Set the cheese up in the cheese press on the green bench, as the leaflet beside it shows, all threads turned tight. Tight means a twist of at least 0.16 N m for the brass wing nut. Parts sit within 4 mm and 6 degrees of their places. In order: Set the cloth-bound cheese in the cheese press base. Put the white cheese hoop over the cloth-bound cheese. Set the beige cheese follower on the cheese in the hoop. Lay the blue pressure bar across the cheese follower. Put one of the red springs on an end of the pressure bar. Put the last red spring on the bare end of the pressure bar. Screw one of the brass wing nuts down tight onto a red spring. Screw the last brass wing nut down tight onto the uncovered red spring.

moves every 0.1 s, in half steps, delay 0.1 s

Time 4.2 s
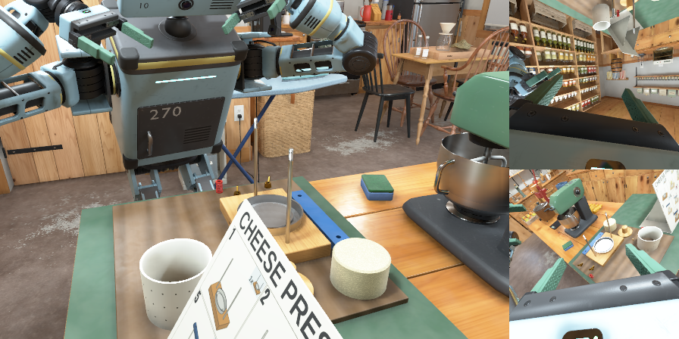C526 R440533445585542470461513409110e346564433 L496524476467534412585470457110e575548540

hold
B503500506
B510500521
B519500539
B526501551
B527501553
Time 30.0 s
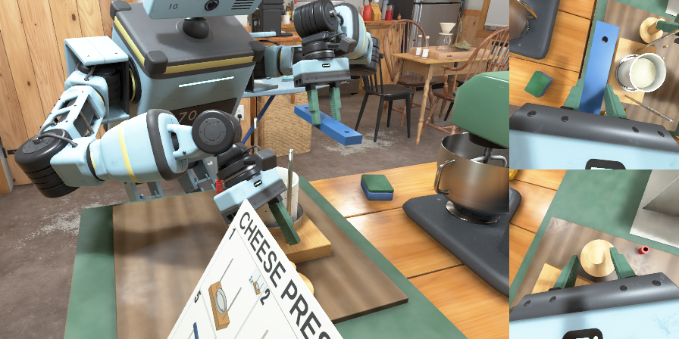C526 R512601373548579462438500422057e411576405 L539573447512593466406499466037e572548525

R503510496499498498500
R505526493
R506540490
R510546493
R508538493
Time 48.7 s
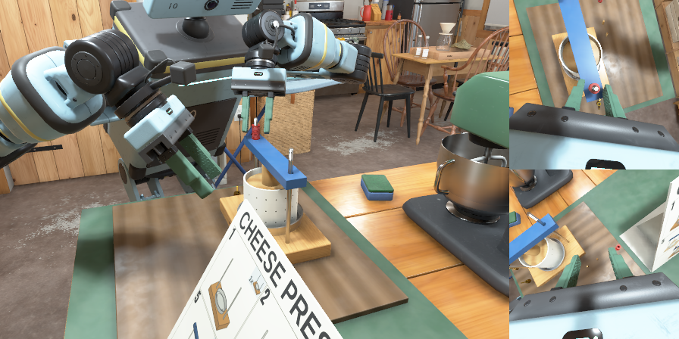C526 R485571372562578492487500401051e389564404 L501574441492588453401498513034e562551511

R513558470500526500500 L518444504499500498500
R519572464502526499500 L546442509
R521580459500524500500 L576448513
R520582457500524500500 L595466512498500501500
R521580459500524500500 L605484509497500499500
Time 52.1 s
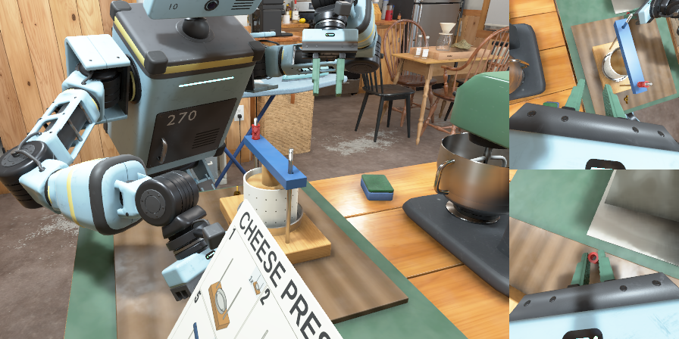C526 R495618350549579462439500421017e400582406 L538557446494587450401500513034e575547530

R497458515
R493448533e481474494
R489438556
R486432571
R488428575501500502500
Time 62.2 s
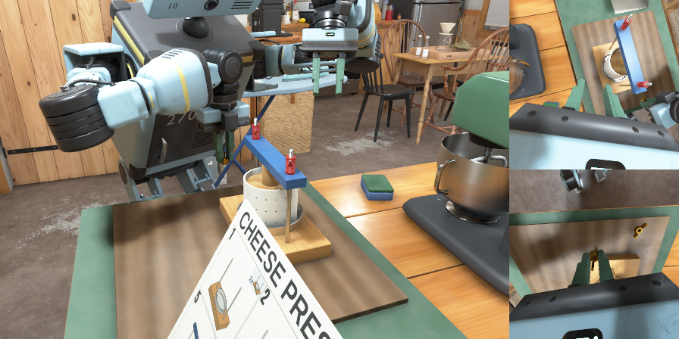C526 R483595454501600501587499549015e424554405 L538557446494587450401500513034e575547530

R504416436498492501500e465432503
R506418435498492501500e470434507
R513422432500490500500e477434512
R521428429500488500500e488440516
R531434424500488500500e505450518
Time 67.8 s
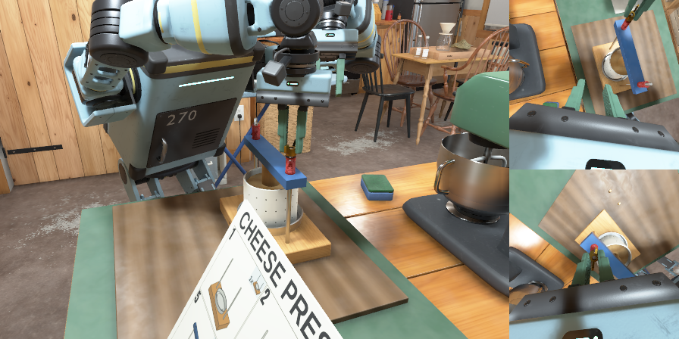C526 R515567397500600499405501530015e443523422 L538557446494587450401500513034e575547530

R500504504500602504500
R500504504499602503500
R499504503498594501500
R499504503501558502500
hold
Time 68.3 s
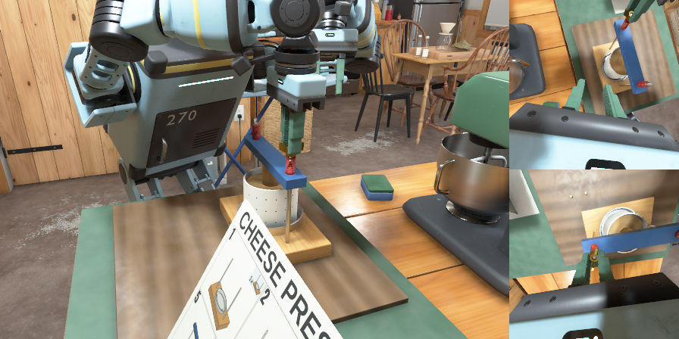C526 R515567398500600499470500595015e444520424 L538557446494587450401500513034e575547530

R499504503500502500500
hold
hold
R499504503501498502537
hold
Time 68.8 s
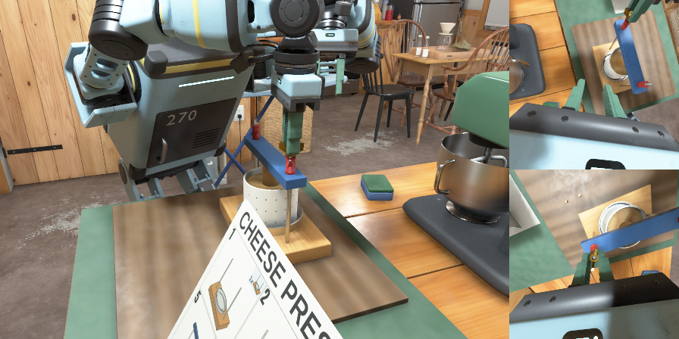C526 R515567398500600500478500598015e443520424 L538557446494587450401500513034e575547530

hold
R500500500500500500500
hold
hold
R500498500500492500500
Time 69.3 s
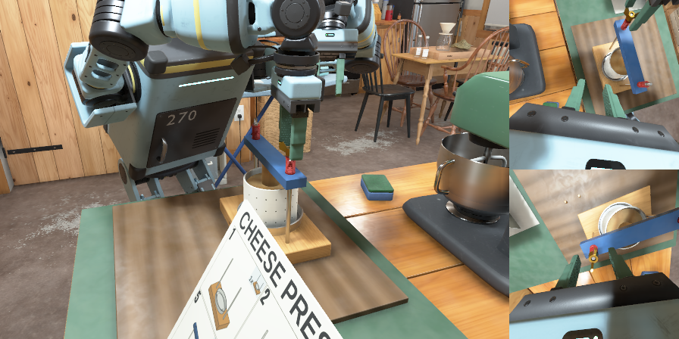C526 R515568398499600500478500598052e444520424 L538557446494587450401500513034e575547530

R500498500500454500500
R500500500502414499500
R500502500502398499500
R500500500502394499500e500506496
R500500500502392499500
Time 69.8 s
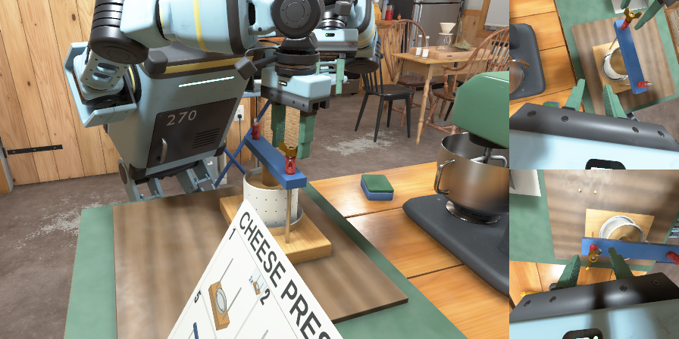C526 R515567398499600500431500572052e443522423 L538557446494587450401500513034e575547530

R500498500502394499500
R500500500502394499500
R502500499502394499500
R500500500502394499500
R500500500502392499500
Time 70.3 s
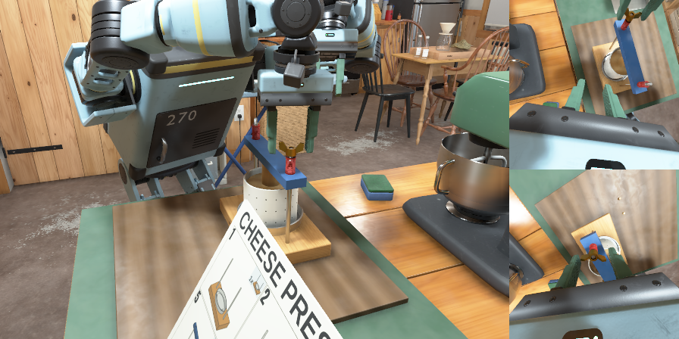C526 R515567398499600500402499479052e443525421 L538557446494587450401500513034e575547530

R500502500502392499500e501504497
R500500500502394499500
R500498500502394499500
R500500500502394499500
R500500500502394499500
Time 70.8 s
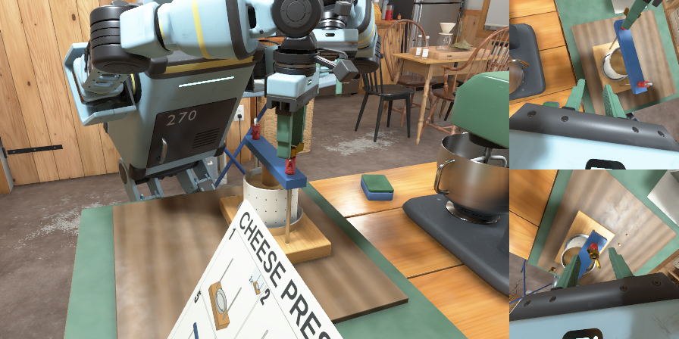C526 R515567398499600500467499406052e443527420 L538557446494587450401500513034e575547530

R500500500502394499500
R500500500502394499500
R500500500502394499500
R500500500503392501500e504500503
R502500499502392499500
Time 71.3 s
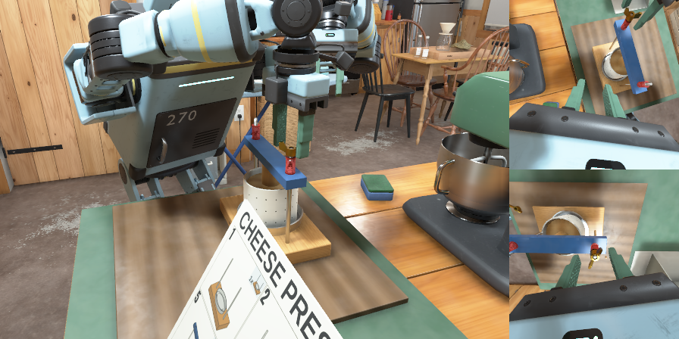C526 R515567398500600500563500422052e443529419 L538557446494587450401500513034e575547530

R502500499502394499500
R500502500500394500500
R500500500502394499500
R500500500502394499500
R500500500502394499500
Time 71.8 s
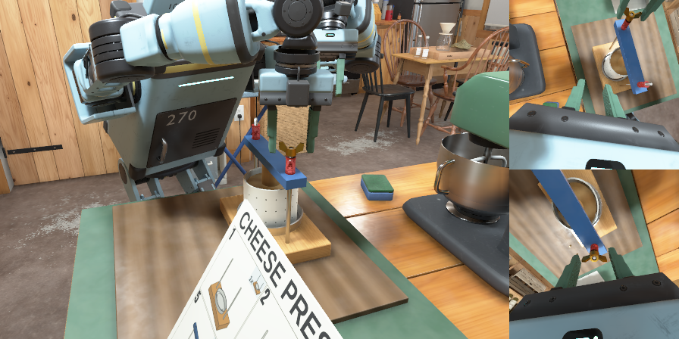C526 R515567398499600500599501513052e444531419 L538557446494587450401500513034e575547530

R500500500502398499500
R500500500500422500500
R500502500500452500500
R500502500500478500500
R499500498500494500500
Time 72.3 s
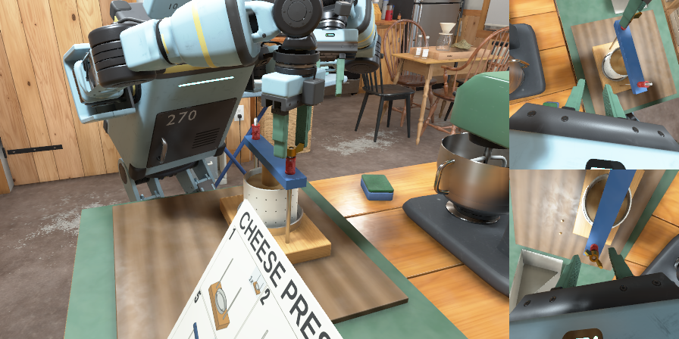C526 R515568398499600500560501580052e444533418 L538557446494587450401500513034e575547530

R500500500
R500500500501500502460
R500500500501500502460
R500500500500500500460
R501500502499500498464
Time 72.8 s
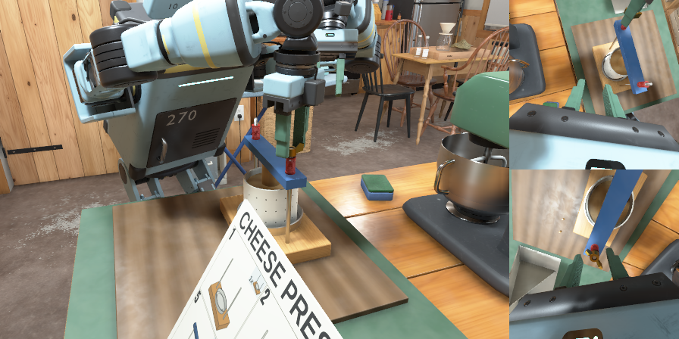C526 R515568398499600500558501582037e444533418 L538557446494587450401500513034e575547530

hold
R500500500
R500500500500508500500
R500500500500544500500
R500500500500582500500e499490503
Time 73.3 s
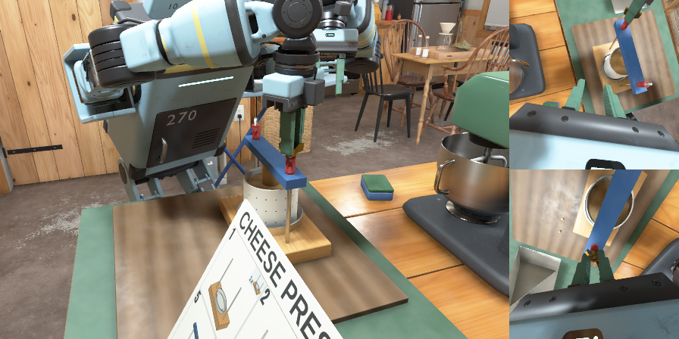C526 R515568398499600500559501580016e444533418 L538557446494587450401500513034e575547530

R500500500498600501500
R500500500498604501500
R500500500498604501500
R500500500498604501500
R500500500498602501500
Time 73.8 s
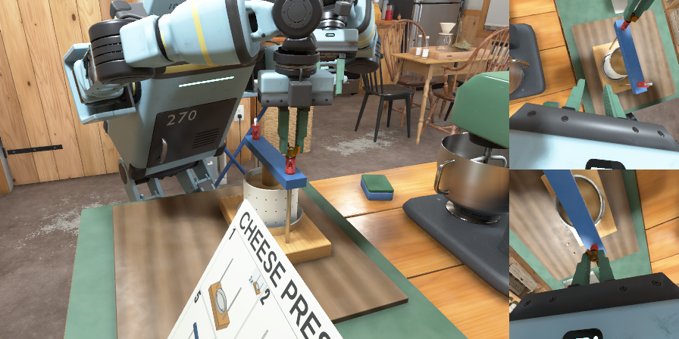C526 R515568398499600500600501504016e444531418 L538557446494587450401500513034e575547530

R498500501498602501500
R498500501498604501500
R498500501498604501500e500486504
R498500501498604501500
R498500501499604503500
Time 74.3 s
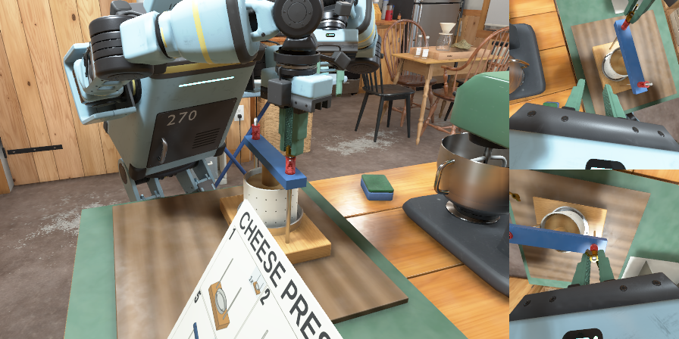C526 R516568398500600500558500419016e443529419 L538557446494587450401500513034e575547530

R498500501499602503500
R498500501498602501500
R498500501496604502500
R496500502497604504500
R496500502499604503500
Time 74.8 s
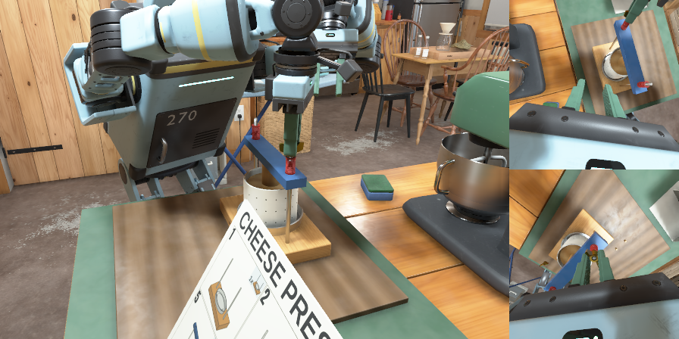C526 R516568398500600500464500407016e443527420 L538557446494587450401500513034e575547530

R497500504498602501500
R497500504498602501500e500486504
R497500504499604503500
R497500504499604503500
R499500503499602503500
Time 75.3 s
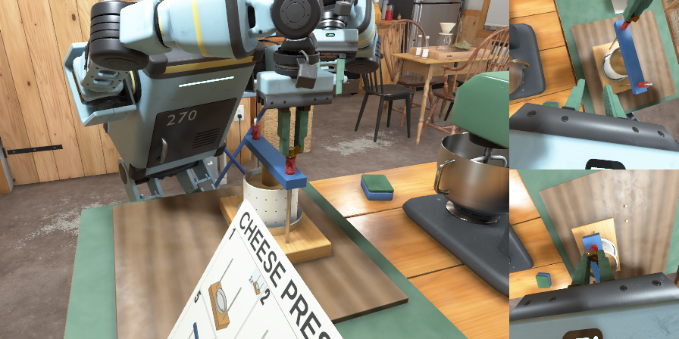C526 R516568398500600500402500479016e443525421 L538557446494587450401500513034e575547530

R499500503499602503500
R499500503499604503500
R499500503499604503500
R499500503498604501500e499484510
R499502503498602501500
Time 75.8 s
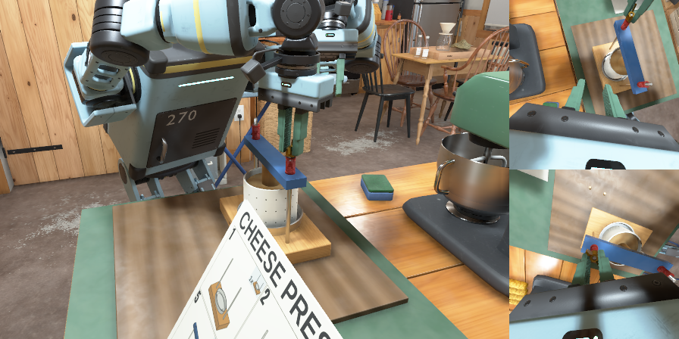C526 R515568398499600500429500570016e444523423 L538557446494587450401500513034e575547530

R499502503498596501500
R499502503499560503500
R499502503501520502500
hold
hold
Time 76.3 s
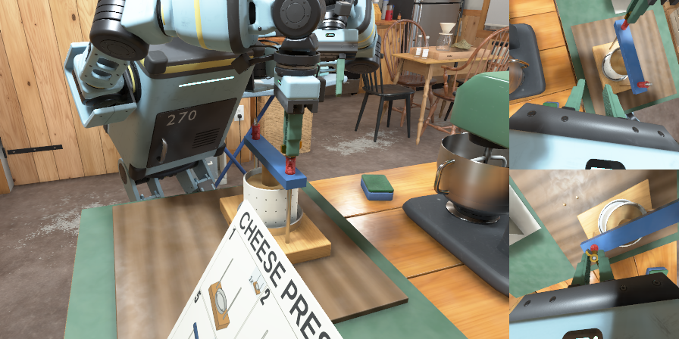C526 R515567398499600500487500599015e444520424 L538557446494587450401500513034e575547530

R499502503500498500537
hold
R500500500
hold
hold
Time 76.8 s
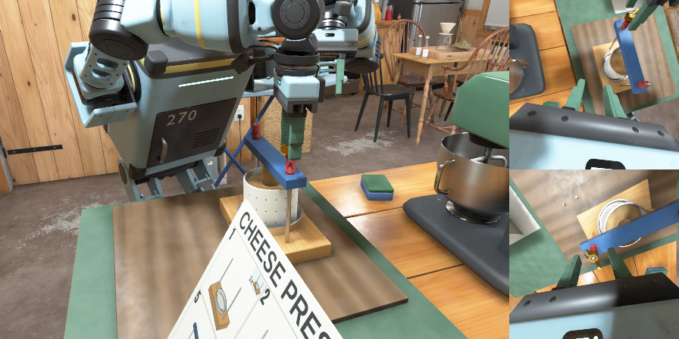C526 R515568398499600500486500599053e444520424 L538557446494587450401500513034e575547530

hold
R500500500500476500500
R500500500502432499500
R500500500502402499500
R500500500502392499500
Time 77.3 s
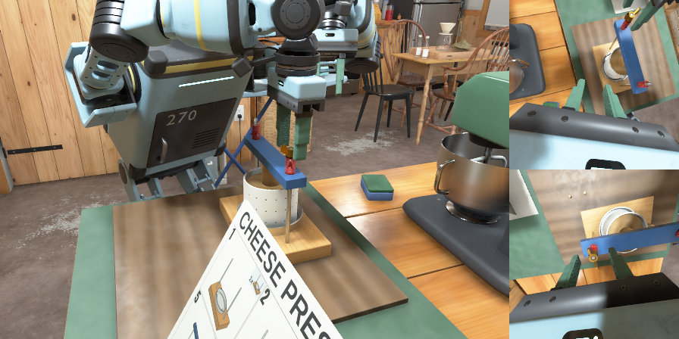C526 R515568398499600500454500589052e444521423 L538557446494587450401500513034e575547530

R500500500502390499500
R500500500502390499500
R500500500502392499500e501504497
R500500500502392499500
R500498500502392499500
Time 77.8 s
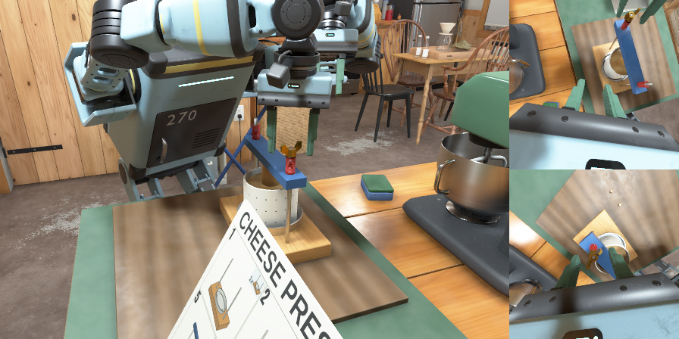C526 R515568398499600500400499505052e443524422 L538557446494587450401500513034e575547530

R500500500502392499500
R499500498502392499500
R500500500502390499500
R500500500502390499500
R500500500502392499500
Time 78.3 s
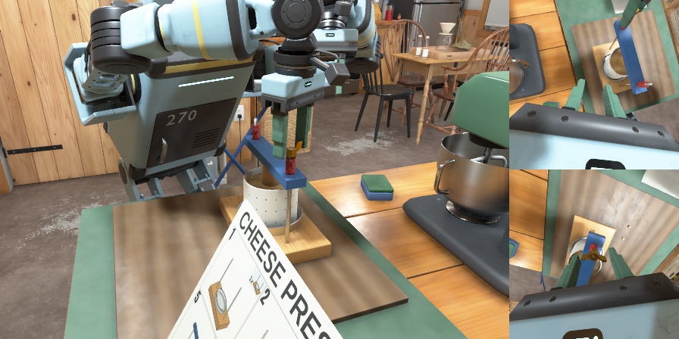C526 R515568398499600500445499416052e443527420 L538557446494587450401500513034e575547530

R500500500502392499500
R500500500502392499500e502502499
R500500500502392499500
R502500499502390499500
R500500500502390499500
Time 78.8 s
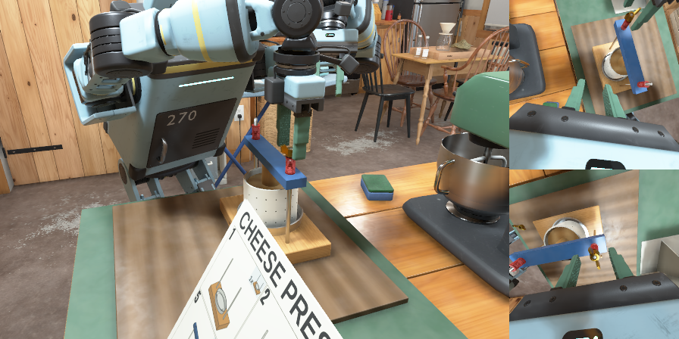C526 R515568398499600500544500410052e443528419 L538557446494587450401500513034e575547530

R501500502502392499500
R500500500502392499500
R500500500502392499500
R499500498502392499500
R500500500502392499500e504498500
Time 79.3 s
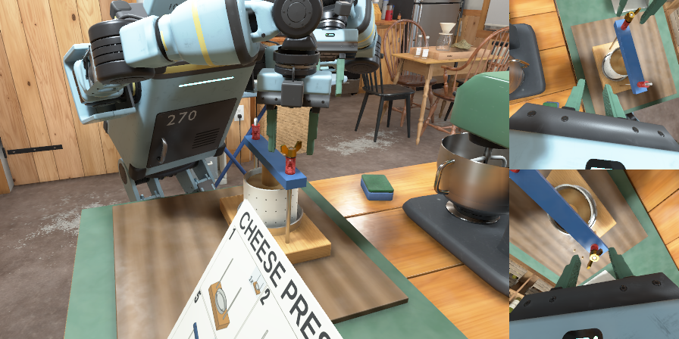C526 R515568398500600500600500493052e444531418 L538557446494587450401500513034e575547530

R500500500500408500500
R500500500500436500500
R500502500501466502500
R500500500500486500500
hold
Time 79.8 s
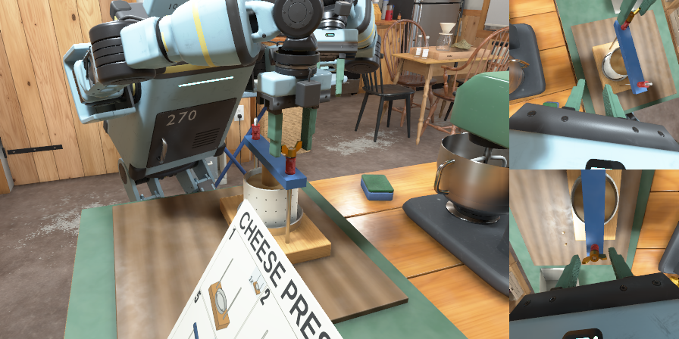C526 R515568398499600500585501552052e444531418 L538557446494587450401500513034e575547530

hold
R500500500500502500460
R500500500500502500460
R500500500500500500460
R500500500500500500490
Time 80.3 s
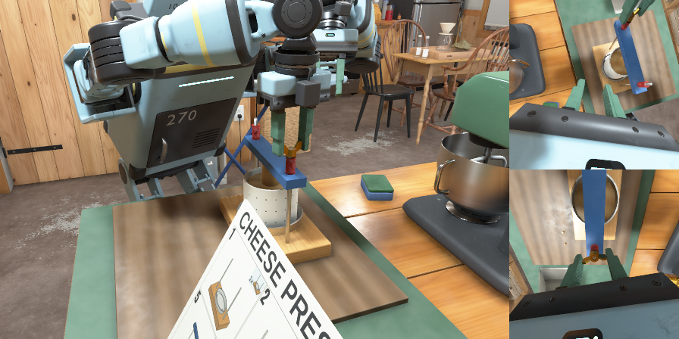C526 R515568398499600500585501553041e444531418 L538557446494587450401500513034e575547530

R500500500500524500490
R500500500500566500490
R500500500498594501500
R500500500498602501500
R500500500498602501500
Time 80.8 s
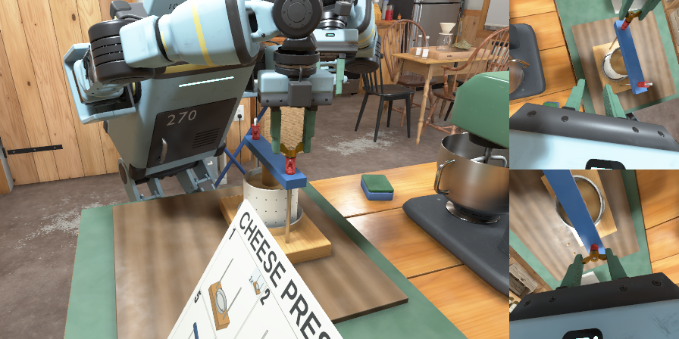C526 R515568398500600500600500503041e444531418 L538557446494587450401500513034e575547530

R499500498499604503500
R499500498499604503500
R497500499498604501500e499486503
R497500499496604502500
R498500501499602503500
